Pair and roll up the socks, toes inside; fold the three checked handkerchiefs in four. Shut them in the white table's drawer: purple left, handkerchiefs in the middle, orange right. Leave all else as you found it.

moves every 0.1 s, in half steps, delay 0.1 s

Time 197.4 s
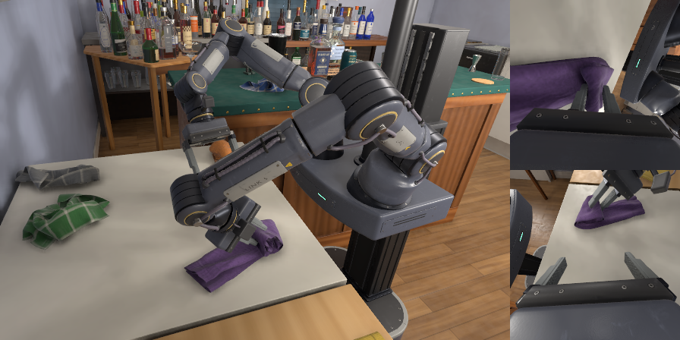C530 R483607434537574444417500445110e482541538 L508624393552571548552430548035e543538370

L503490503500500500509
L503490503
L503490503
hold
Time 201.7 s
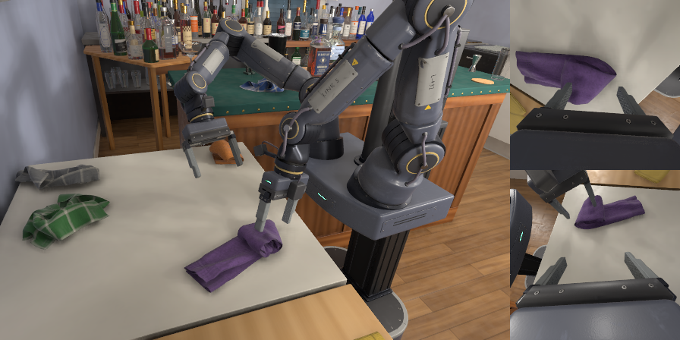C530 R483607434537574444417500445110e482541538 L516624401481597483571526566085e569503394

L497518495
L496512494
L496508494
hold
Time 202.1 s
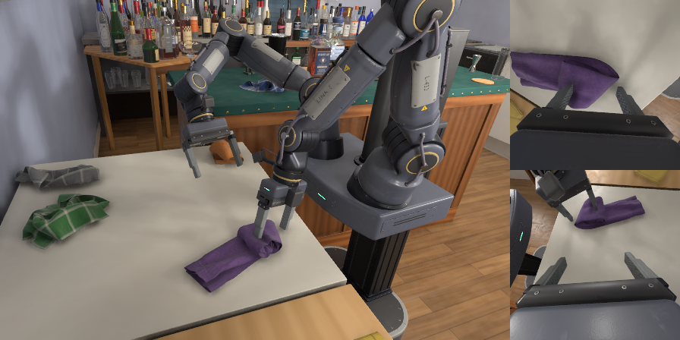C530 R483607434537574444417500445110e482541538 L515628400481597483571526565082e565505394

hold
hold
hold
L497500497500500500488
L494502494500500500476
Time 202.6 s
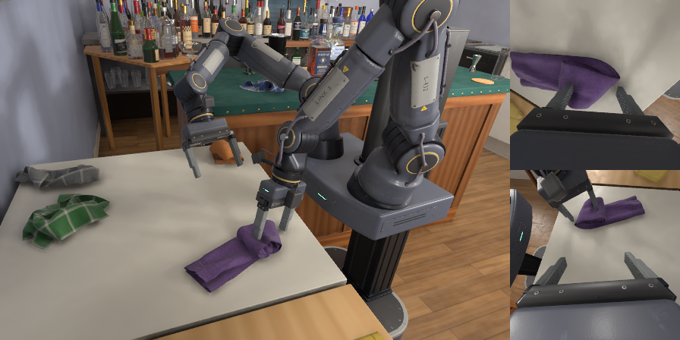C530 R483607434537574444417500445110e482541538 L514628399481597483571526566082e564505394

L494502494
L496502494500500500465
L496502494
L494502492500500500490
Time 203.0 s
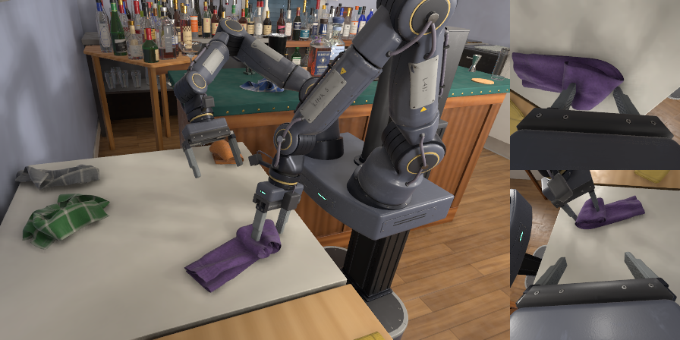C530 R483607434537574444417500445110e482541538 L513629398481597483571526565057e563506393

L494502492500500500490
L494502494500500500490
L494502494500500500490
L494500494499500502490
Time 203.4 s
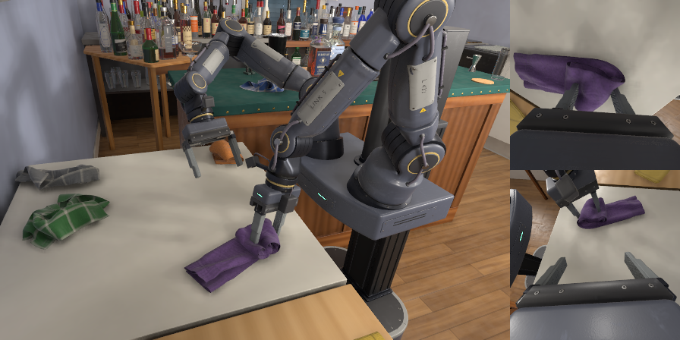C530 R483607434537574444417500445110e482541538 L511630396481597483571525566061e562507392

L492500491499500502490
L492502491500500500490
L494502494500500500490
L496502494500500500490
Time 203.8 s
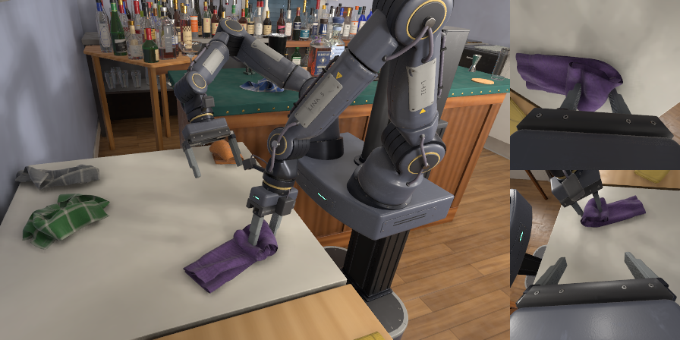C530 R483607434537574444417500445110e482541538 L509630395481597483571526566043e561507392

L497502497500500500490
L500502500500500500490
L502502501500500500490
L504502501500500500490
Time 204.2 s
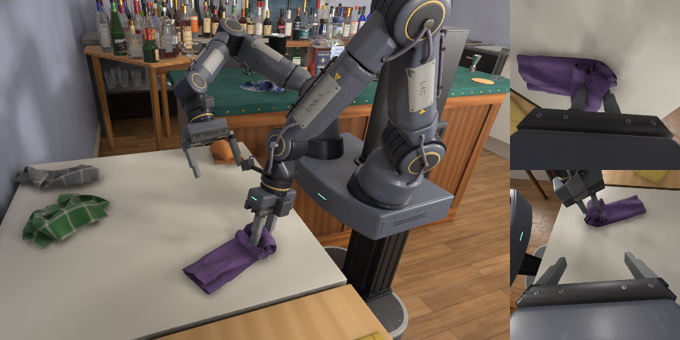C530 R483607434537574444417500445110e482541538 L509630394481597482571526566040e561508392

L502500501500500500490
L502500501500500500490
L504502501500500500490
L504502501501500498490
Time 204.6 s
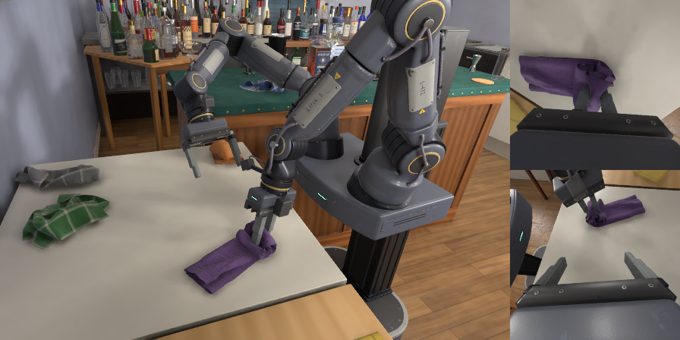C530 R483607434537574444417500445110e482541538 L509630394480596482571527565019e561507392

L504502501501500498490
L504502501500500500493
L504502501500500500493
L504504501501500498493
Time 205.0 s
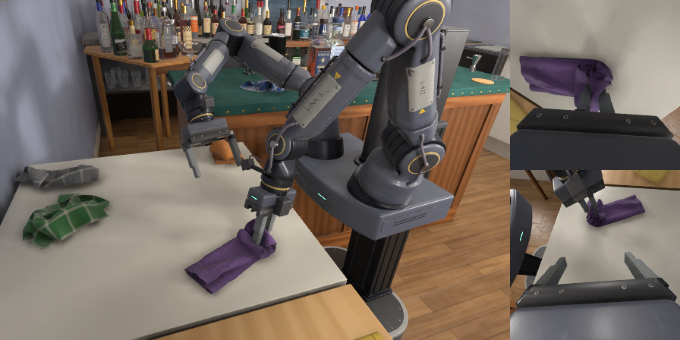C530 R483607434537574444417500445110e482541538 L509630394480596482571527565013e561507392

hold
hold
L504502499
hold
hold
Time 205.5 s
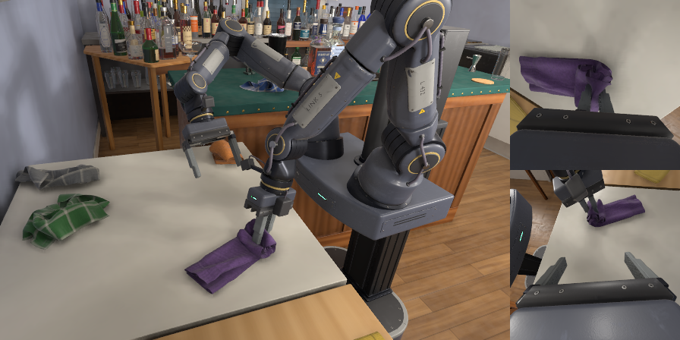C530 R483607434537574444417500445110e482541538 L509630394481596482571526565012e561508392

hold
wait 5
R511498499 L514502503503502497500
R523498499499502502500 L526500504506504494500
R534498499499506502500 L540496507510504491500
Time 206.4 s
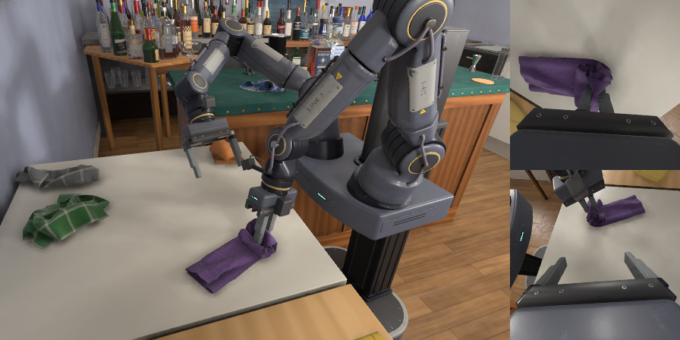C530 R484607434537574444417500445110e483541538 L510630394482597484572525565012e562507391

R540500501500508500500 L548492508511506487500
R542500501500508500500 L550490508511508485500
R542498501500508500500 L550486508511508485500
R542498501500508500500 L550486508511508485500
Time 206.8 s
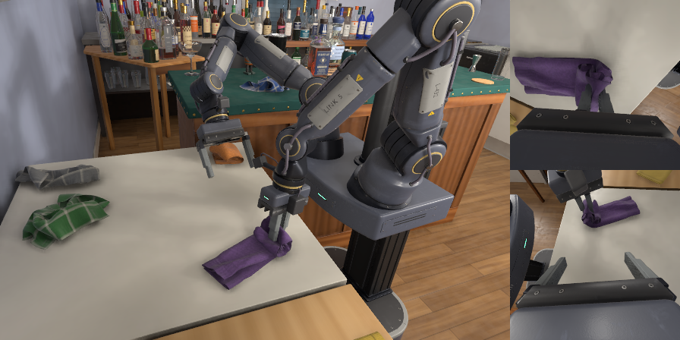C530 R492607434533574442414500450110e485537539 L519628396490599492577513563012e568507387

R541498503500506500500 L547484510514510484500
R541500503500506500500 L546482509515510482500
R539500503500506500500 L544482508513508481500
R531500502500506500500 L535484508511508485500
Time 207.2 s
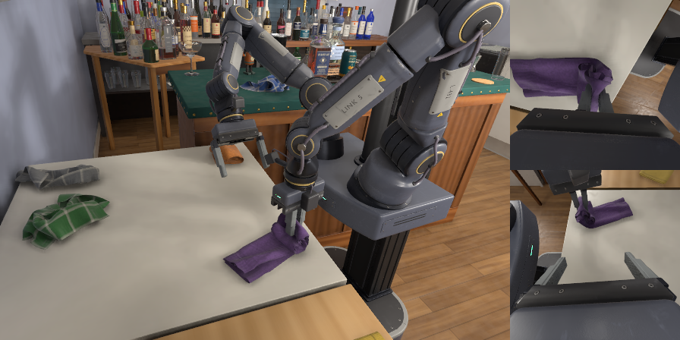C530 R502607434530574440411500455110e490530540 L530624398504600502582495558012e577506383

R520498503500504500500 L526488504508506490500
R512498502 L514492503
hold
hold
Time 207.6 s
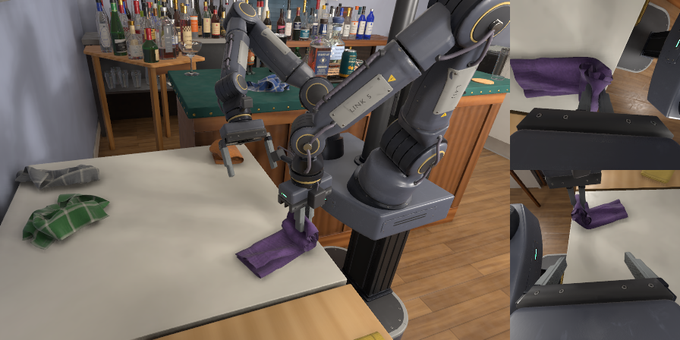C530 R504607434529574440410500456110e491528539 L533622398508599506583490555012e580505383

hold
hold
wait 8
L500496500504500495500
L497494497508500488500
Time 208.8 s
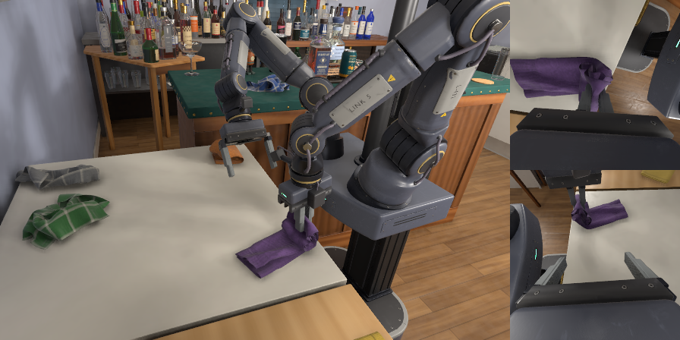C530 R504607434529574440410500456110e491528539 L533622398510599506582489555012e579506383

L493492496512500483500
L491492495515498480500
L492492493516498478500
L490494492516498478500
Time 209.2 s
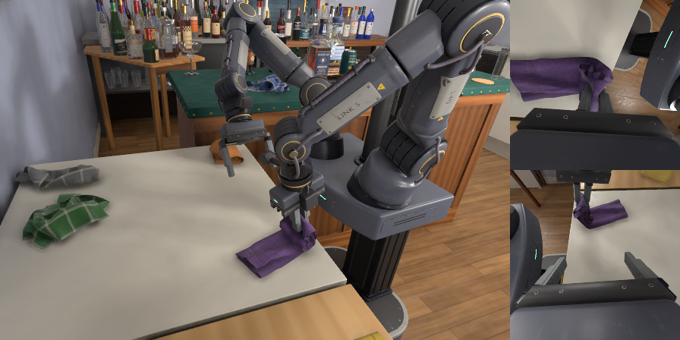C530 R504607434529574440410500456110e491528539 L531620397523596517579471554012e573510379

L488498492516498478500
L488500492516498478500
L489500490514500477500
L487500489514500477500
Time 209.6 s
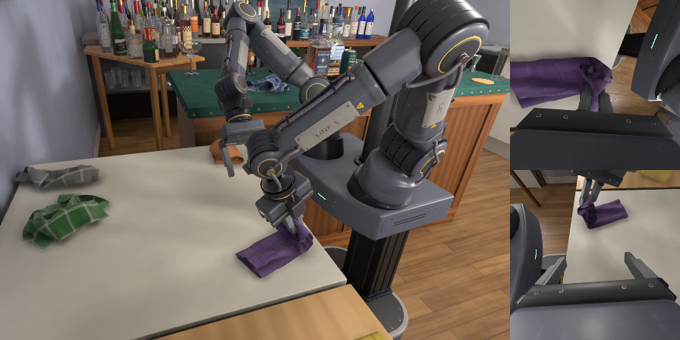C530 R504607434529574440410500456110e491528539 L529620395537589526573455551011e567515375

L485500489516498478500
L487502489516498478500
L487506489516498478500
L487512489515498480500
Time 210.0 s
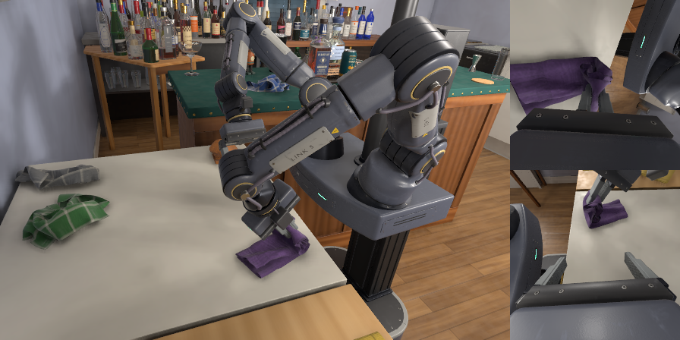C530 R504607434529574440410500456110e491528539 L525621392552577538562436545011e555526370

L489516490515498482500
L492516493512498483500
L493514496509500486500
L495510496505500491500
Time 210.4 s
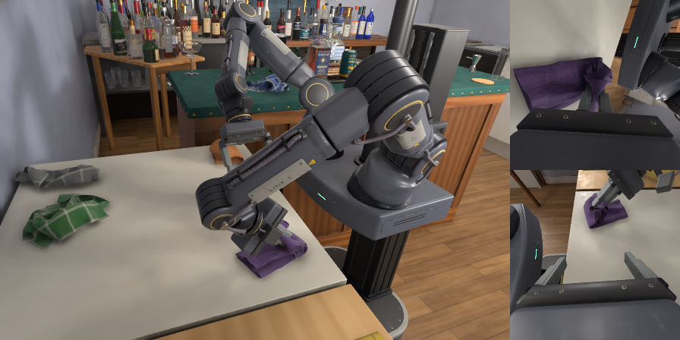C530 R504607434529574440410500456110e491528539 L522624390560566545553425539011e548536367

hold
hold
hold
hold
hold
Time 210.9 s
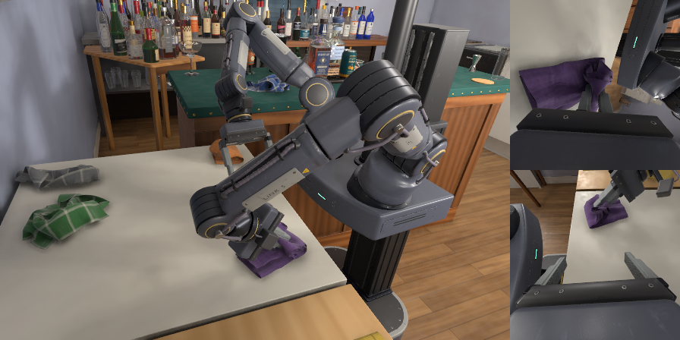C530 R504607434529574440410500456110e491528539 L522625390561565545552424539011e547537367

L502500501503500499500
hold
hold
L501494503499500502513
L501490503499500502521
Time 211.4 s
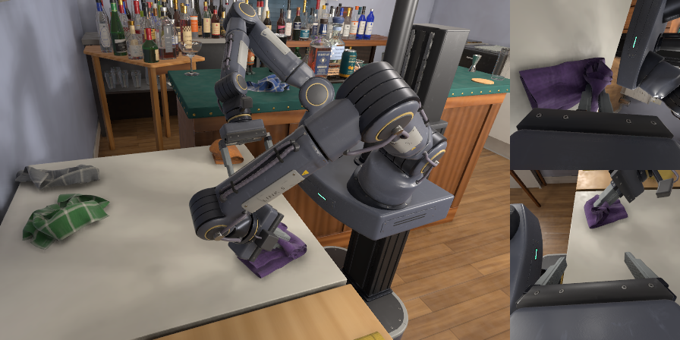C530 R504607434529574440410500456110e491528539 L522625390561564546552423538011e547537367

L503488503500500500500
L505490504501500498530
L503490503
L503488503500500500517
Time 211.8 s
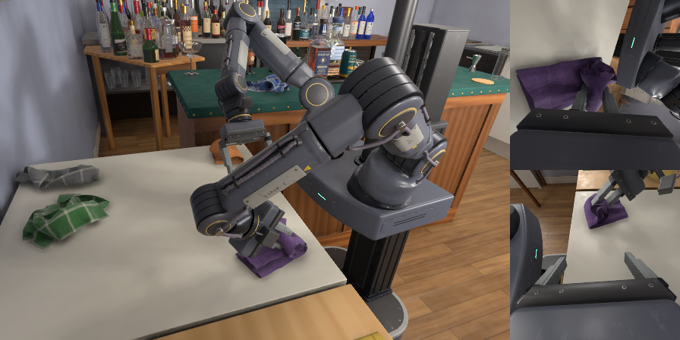C530 R504607434529574440410500456110e491528539 L522623390561564546552423538040e547536367

L504488501
L504490501
L504492501
hold
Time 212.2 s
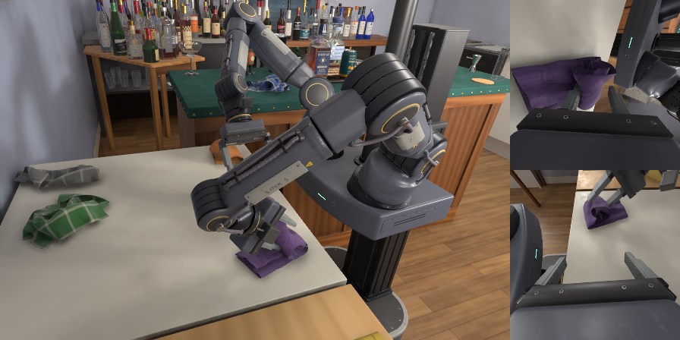C530 R504607434529574440410500456110e491528539 L523621391561564546552423538050e548535367

hold
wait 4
L497496497497502501500
L489492494496502505503
L486486491495504509500
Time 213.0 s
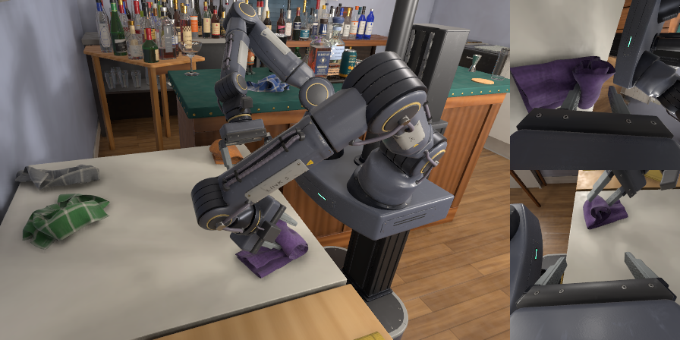C530 R504607434529574440410500456110e491528539 L522620390561565545553424539050e548534368

L487482489492506512505
L490476492488506517500
L493472496485504520500
L497472497483502524500
